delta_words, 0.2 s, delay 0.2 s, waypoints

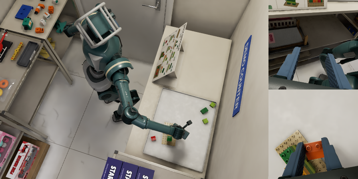R 237 1613 399, 25 92 31, 79 0 -61, 31. L -223 1598 1220, 59 47 -66, -74 0 -67, 46. Base. Camera 1741, -4 92 40, 100 5 0

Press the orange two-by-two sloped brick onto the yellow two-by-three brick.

R left 46 up 21 near 5 ccw 18 close 31 L right 0 B500500500
